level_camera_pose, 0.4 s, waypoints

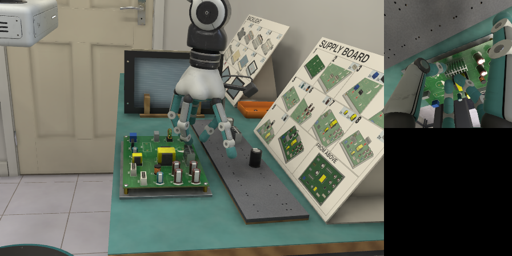R 27 302 733, -5 100 -2, -92 -5 -38, 23, tips 0 -18 146, 101 -33 139, 10 17 146, -10 17 145, -93 -30 143. Base. Camera 376, 2 36 93, 100 -7 0
R507576433495600498408495462023t500500500i500500500m500500500r500500500l500500500 B500500500

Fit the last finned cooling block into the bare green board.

R513574441496600498451496413025t500497501i511496491m502500501r498500501l482494487
